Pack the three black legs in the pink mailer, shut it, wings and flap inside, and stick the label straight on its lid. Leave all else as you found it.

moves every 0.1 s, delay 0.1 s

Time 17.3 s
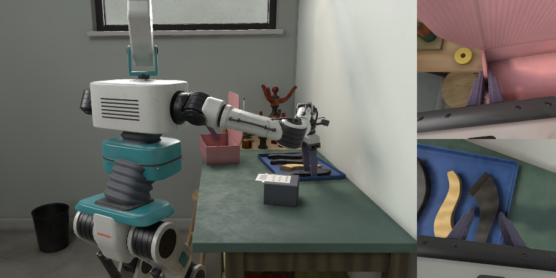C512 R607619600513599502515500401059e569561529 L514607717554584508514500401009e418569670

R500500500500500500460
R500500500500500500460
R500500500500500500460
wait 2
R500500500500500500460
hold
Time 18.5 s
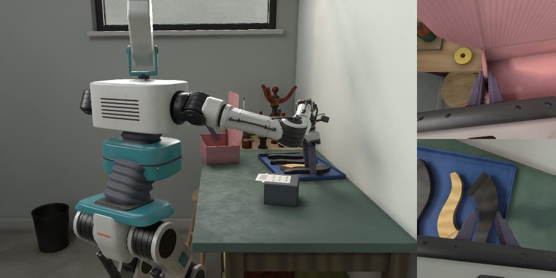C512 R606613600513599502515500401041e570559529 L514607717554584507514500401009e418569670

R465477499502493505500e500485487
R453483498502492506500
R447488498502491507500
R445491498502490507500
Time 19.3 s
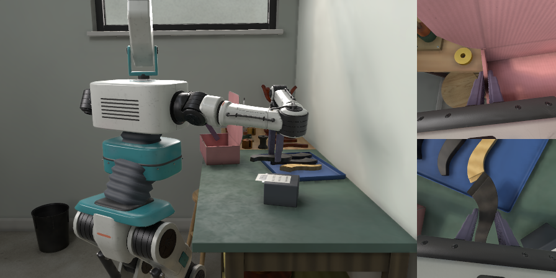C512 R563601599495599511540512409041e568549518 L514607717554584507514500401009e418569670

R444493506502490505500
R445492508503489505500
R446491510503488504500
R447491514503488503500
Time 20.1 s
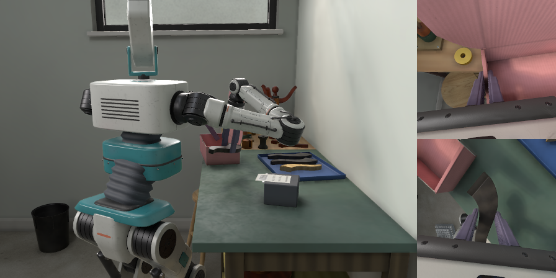C512 R518593612485598514569521430041e571560550 L514607717554584507514500401009e418569670

R466492539503486498500e494486558
R473493544503487496500e489483557
R482495549503487495500e484486553
R490497552503487495500e482489545
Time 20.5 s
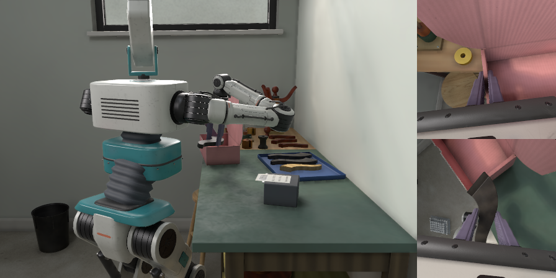C512 R506591628487598514581519444041e568555570 L514607717554584507514500401009e418569670

R496499554502488495500e483483538
R502500554502489495500e483483532
R507501555502490494500
R510502554501490494500
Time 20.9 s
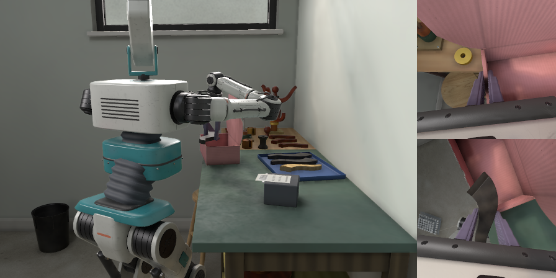C512 R505590651492599513591512460041e560548588 L514607717554584507514500401009e418569670

R512503553501490494500
R514503553501490494500
R513503548501491494500
R511503538501493495500
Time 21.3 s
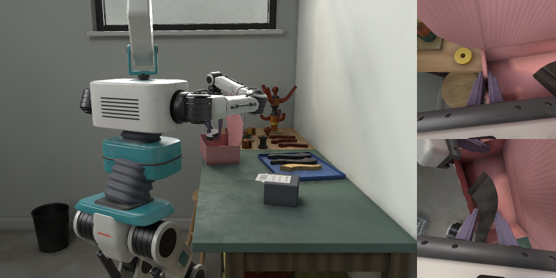C512 R510592676501599512597502476041e546543604 L514607717554584507514500401009e418569669

R508502525501496497500
R505501511501498499500
hold
hold
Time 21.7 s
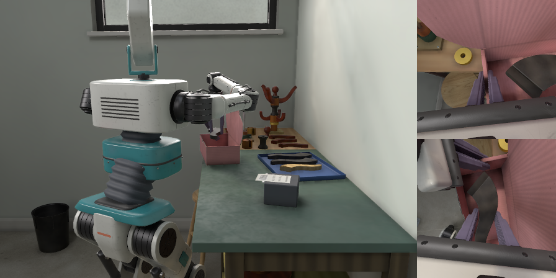C512 R513592682503599513598499481041e542542608 L514607717554584507514500401009e418569669

hold
hold
R500514499500498500500
R501529499500496500500
R501539499
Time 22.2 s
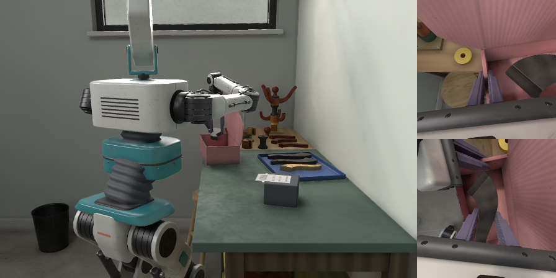C512 R513597682503599513598499483041e543546607 L514607717554584507514500401009e418569669

R500541500500498501500e503518496
R500539500
R500533500
R500524500
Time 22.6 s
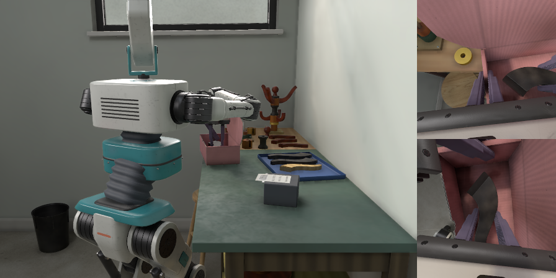C512 R513614682502599513599500485041e543554605 L514607717554584507514500401009e418569669

R500516500
R500508500
hold
hold
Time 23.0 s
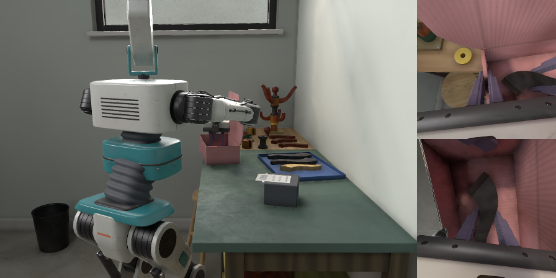C512 R513619682502599513599500485041e543556605 L514607717554584507514500401009e418569669

R500500500500500499521
hold
R500501500500500500500
hold
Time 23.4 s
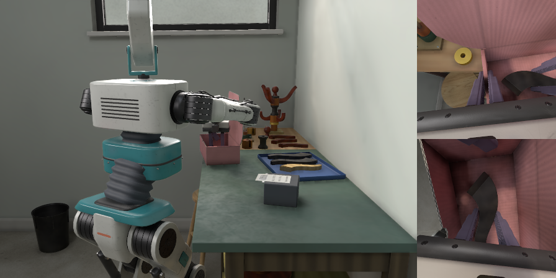C512 R513619682502599513599500485042e543556605 L514607717554584507514500401009e418569669

hold
hold
R501492500
R501477500
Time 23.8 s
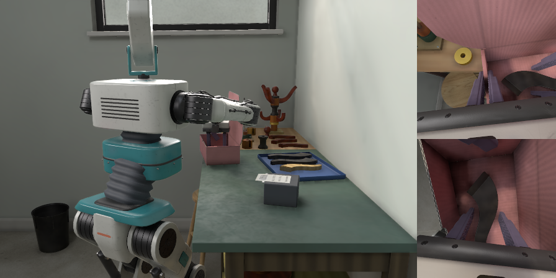C512 R513618682502599513599500485062e543556605 L514607717554584507514500401009e418569669

R500464500501501500500
R500456501502501499500
R501451502505503497500e504473500
R501447503510505494500
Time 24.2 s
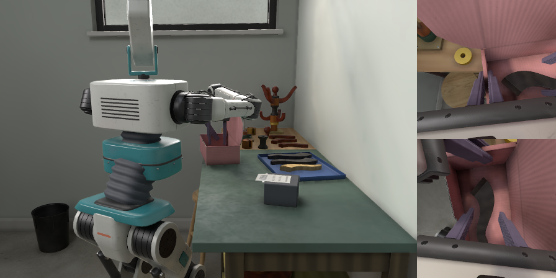C512 R513603682503599516599499484062e544550605 L514607717554584507514500401009e418569669

R502445502513507493500
R503444502514508492500
R504445500514508492500
R504444499513507493500
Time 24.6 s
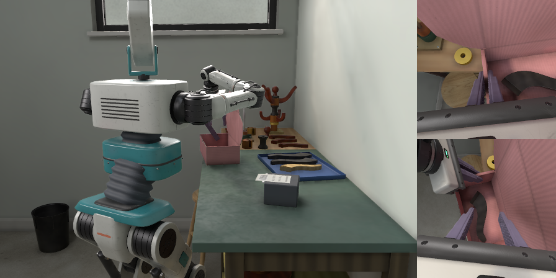C512 R514575683519591536595492471062e547536603 L514607717554584507514500401009e418569670

R505444497513507494500e500471495
R506444496512507494500e500470493
R508445493512507494500e501467489
R511446489512507495500e503465484
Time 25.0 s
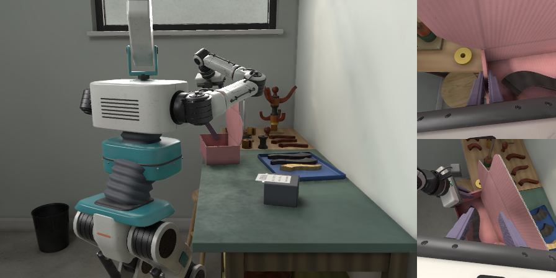C512 R517550681532580550591490459062e547523599 L514607717554584507514500401009e418569670

R518451484512508495500e508466476
R527458479512508496500e514473469
R535471475511508499500e521488465
R542487472510508501500e527503463
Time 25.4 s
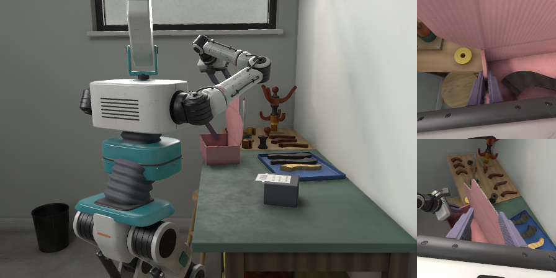C512 R528532672542568560584494447062e554512586 L514607717554584507514500401009e418569670

R545501472508507501500e530515461
R545512473507507502500e528521460
R545520476506506503500e525524458
R544524477505506503500e521525457
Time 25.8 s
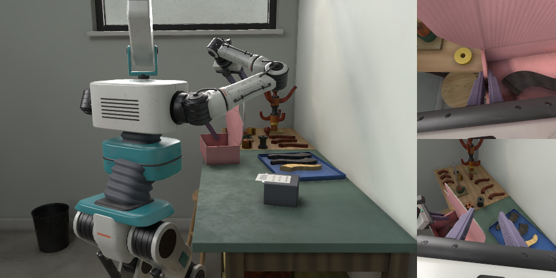C512 R547536660546562563579504438062e566520568 L514607717554584507514500401009e418569670

R543527478504506503500e517525457
R542529480503506503500e513528460
R542531481503506503500
R542533483503506504500
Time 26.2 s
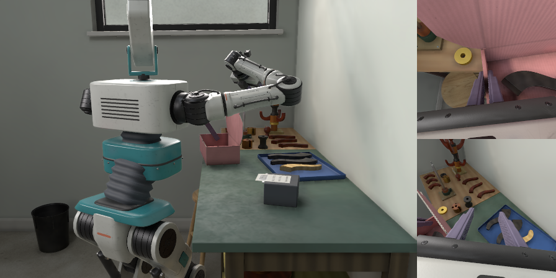C512 R566549651549561562573511432062e572532549 L514607717554584507514500401009e418569670

R541534485503507504500
R540535486502507504500
R540537488502508505500
R540539491501509505500
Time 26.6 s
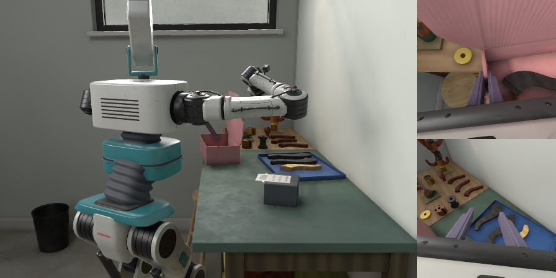C512 R584564644551562559564519425062e572540535 L514607717554584507514500401009e418569670

R537540496499510506500
R535541503498513507500
R529539511497515507500e504503528
R520534518495515507500e502502542
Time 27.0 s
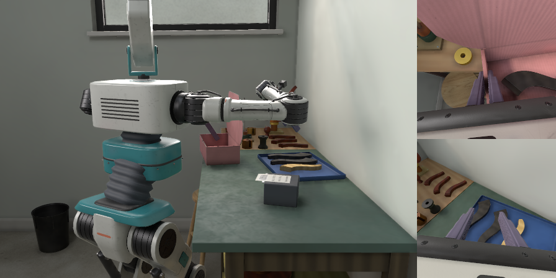C512 R598580644554568550549522416062e572543536 L514607717554584507514500401009e418569670

R512527524493516507500
R505524527492516507500
R499521528492516506500
R496520527492516506500
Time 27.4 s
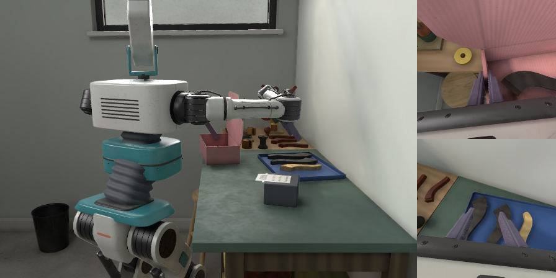C512 R603592655556578529526517405062e572544557 L514607717554584507514500401009e418569670

R495520524491516506500
R494521521491515506500
R496521515492513505500
R498520507494511503500
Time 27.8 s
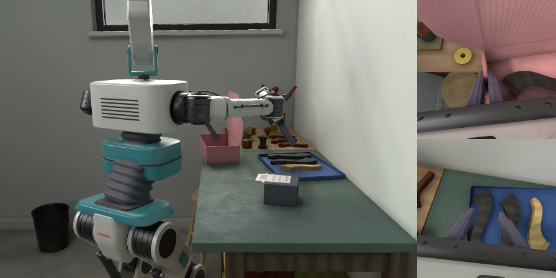C512 R601601665552585505501505400062e563546584 L514607717554584507514500401009e418569670

R500514502496508502500
hold
hold
R501500500
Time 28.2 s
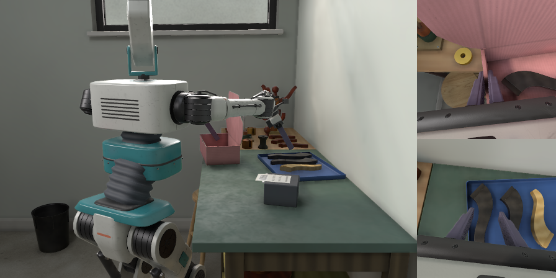C512 R601606666550587495492499400062e555547595 L514607717554584507514500401009e418569670

hold
hold
R502509500500499500496
R505518500
R506521500
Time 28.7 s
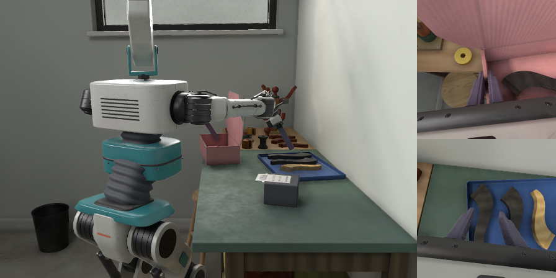C512 R601607666550587496493500400062e556548594 L514607717554584507514500401009e418569670

R504520501
R503517500
R503514500
R502508500
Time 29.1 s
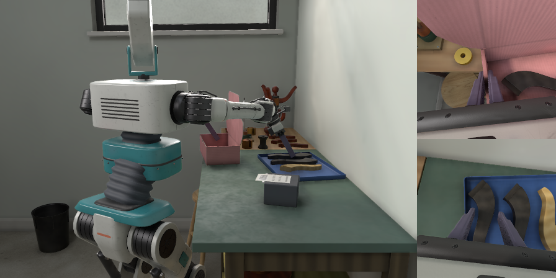C512 R603616666550587496493500400058e554552595 L514607717554584507514500401009e418569670

hold
hold
hold
R500500500500500500460
R500500500500500500460
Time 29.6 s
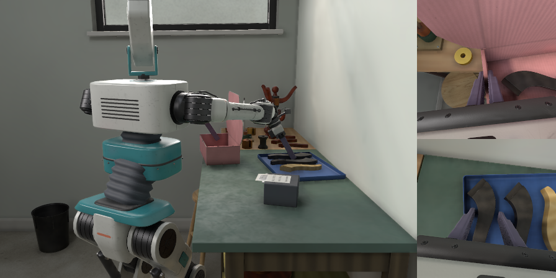C512 R604618665550587496493500400058e554553595 L514607717554584507514500401009e418569670

R500500500500500500460
R500500500500500500460
R500500500500500500490
R500500500500500500490
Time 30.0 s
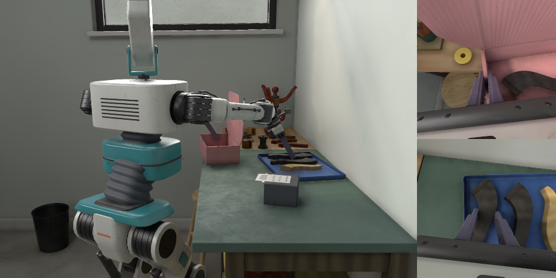C512 R604618665550586496493500400041e554553595 L514607717554584507514500401009e418569670

R500494500500500500490
R500482500e503488498
R499470501502497501500
R498464502504493504500
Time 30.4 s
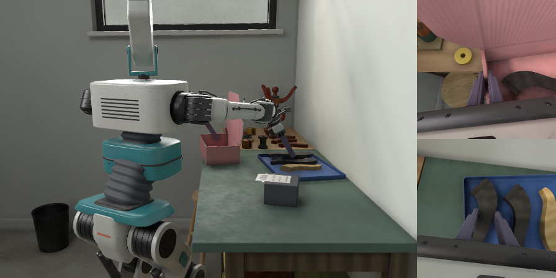C512 R603613666550587497494500400041e556549593 L514607717554584507514500401009e418569670

R495460501507489506500
R491457500508487507500
R486453498508486508500
R481452496508485508500e515484469
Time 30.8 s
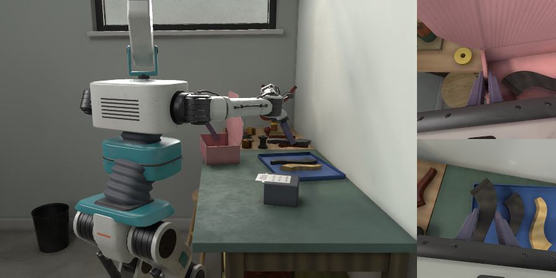C512 R600595666541590514510511401041e565543581 L514607717554584507514500401009e418569670

R477452492508486507500e513485469 L500501500
R473454488508487506500e511488470 Le500498501
R469458485506487506500e509490472
R465461482505488505500
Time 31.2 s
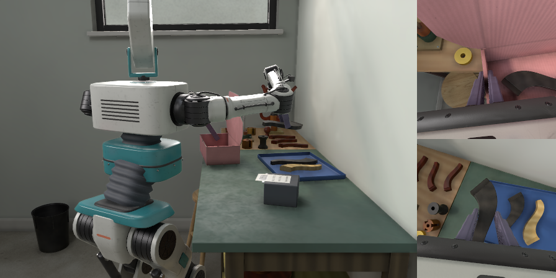C512 R590574662528590533529525408041e570537567 L514607717554584507514500401009e418569670

R462467479504490504500
R460472476503492502500
R459477474502493501500
R457481472501493501500
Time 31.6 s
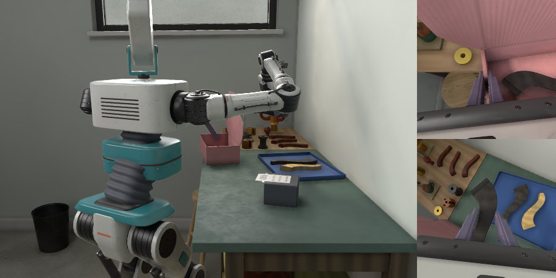C512 R573560652519589542541532415041e572535557 L514607717554584507514500401009e418569670

R456485471500494500500
R456489470499496499500e500492490
R455493470498496498500e500491492
R454496470498496497500
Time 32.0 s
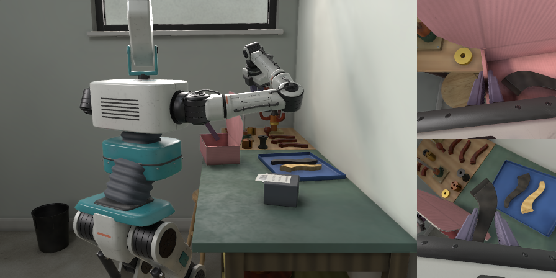C512 R554554639517588544549531418041e572532552 L514607717554584507514500401009e418569670

R453498472498496497500
R452501474498496497500e496484508
R451505478497495496500e495477511
R450509482497494495500e491470516
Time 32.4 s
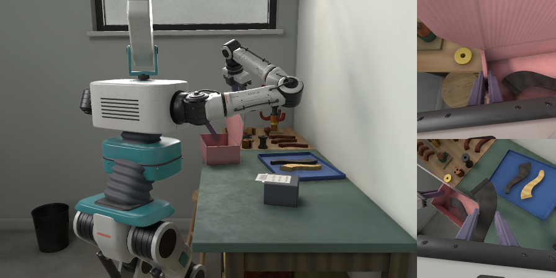C512 R536553628520588544555527421041e571528553 L514607717554584507514500401009e418569670

R452516493497492494500e486466523
R456523508496490493500e484474537
R466527525497488493500e483489546
R478528538498487494500
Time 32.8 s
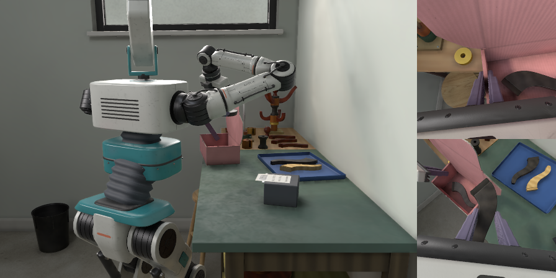C512 R514561626524587542568516428041e564515569 L514607717554584507514500401009e418569670

R488527545498487495500
R495526549499487496500
R500525551500488497500
R503524551500489497500
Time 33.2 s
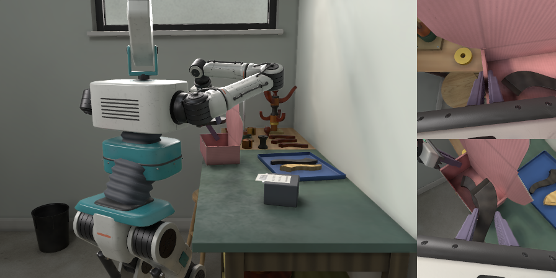C512 R509573646522587544582508443041e560522583 L514607717554584507514500401009e418569670

R504523551500489497500
R506522552500489497500
R507522552500489497500
R508522551500488497500
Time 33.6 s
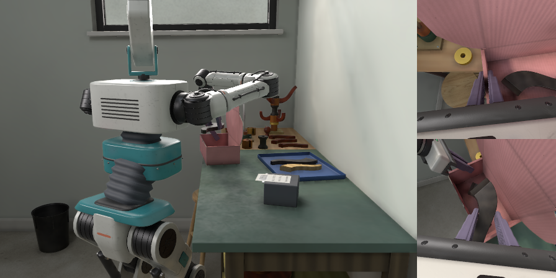C512 R511583668519587546590503457041e557529591 L514607717554584507514500401009e418569670

R507519545500490498500
R506515535501492498500
R505509522501495498500
R503504510
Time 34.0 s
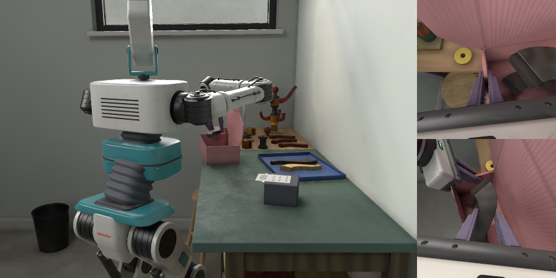C512 R513591685515587547595500470041e553534597 L514607717554584507514500401009e418569670

hold
hold
R501500500
hold
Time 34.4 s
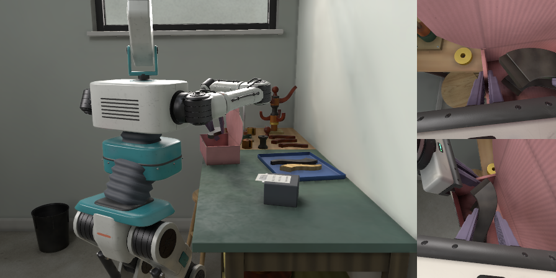C512 R514591686515586548596499471041e553534597 L514607717554584507514500401009e418569670

R500502500
R501511500500497500500
R502523500500493500500
R503533500500494501500
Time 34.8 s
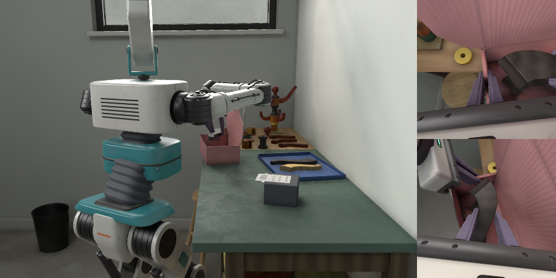C512 R514596686513586549597499475041e554537596 L514607717554584507514500401009e418569670

R502536500e503516498
R500532500e501511500
R500526500
R500520499
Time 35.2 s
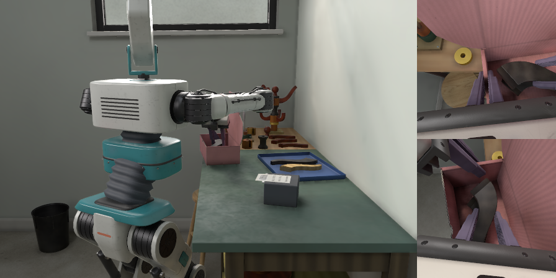C512 R515610686511587549597500477041e555544595 L514607717554584507514500401009e418569670

R500512500
R500506500
R500502500
hold
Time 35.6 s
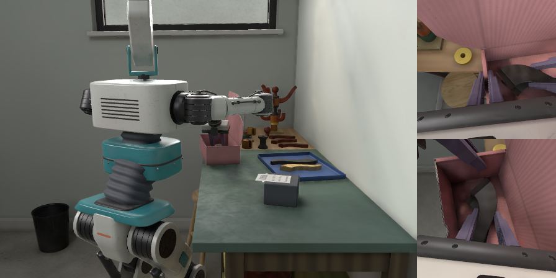C512 R515614686511587549597500477041e555546595 L514607717554584507514500401009e418569670

hold
R500500500500500500524
hold
hold
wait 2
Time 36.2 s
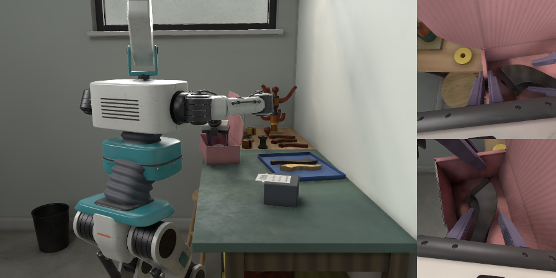C512 R515614686511587549597500477065e555546595 L514607717554584507514500401009e418569670

hold
R500492500
R500478500
R501464498500502500500
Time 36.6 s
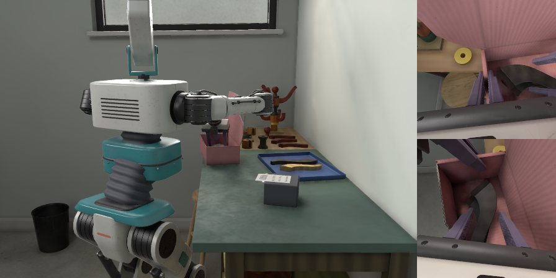C512 R515611686511586549597500477065e555545595 L514607717554584507514500401009e418569670

R501455493499505501500
R501454483498508502500e504474493
R503458470498510503500e508474486
R505464460498510503500
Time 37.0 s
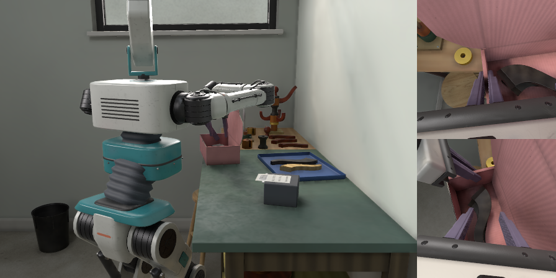C512 R516590678514587546594502467065e557533592 L514607717554584507514500401009e418569670

R506469455498509503500
R507473452498508502500
R509476451499508502500
R511478450499508503500
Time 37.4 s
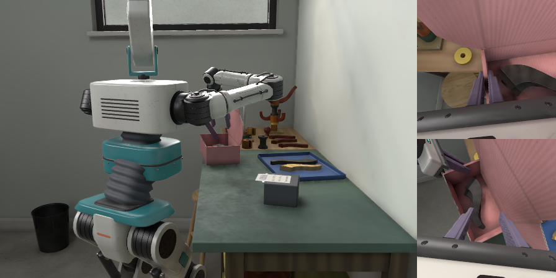C512 R518578660516589544590505457065e562528583 L514607717554584507514500401009e418569670

R513480449498507503500e515491461
R516482449498506502500e513492458
R518484450499507502500e512497455
R521487451499507503500e511502449
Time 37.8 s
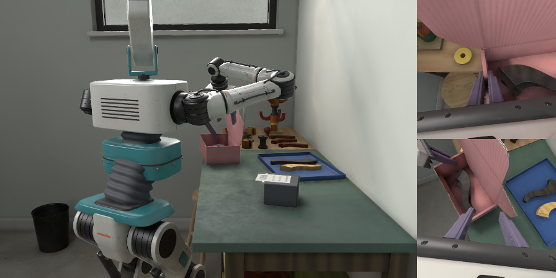C512 R525569636518589541584508446065e569525561 L514607717554584507514500401009e418569670

R525488452500506503500
R529490454500506503500
R534493457500506503500
R539495461500506503500
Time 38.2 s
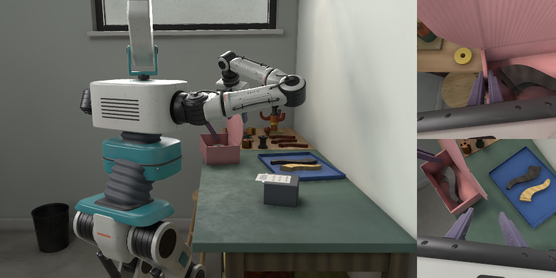C512 R537564616517590541579513439065e571530535 L514607717554584507514500401009e418569670

R544498466501505504500
R547501472502505504500
R550504477502505503500
R552506482502506502500
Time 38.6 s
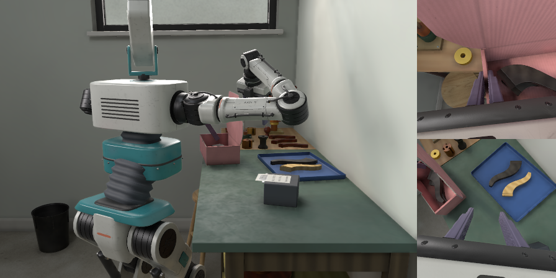C512 R555564604515589542574519435065e567538515 L514607717554584507514500401009e418569670

R553508487502506502500
R554510493502506502500
R554512497502506502500
R554514502502506501500e500502499
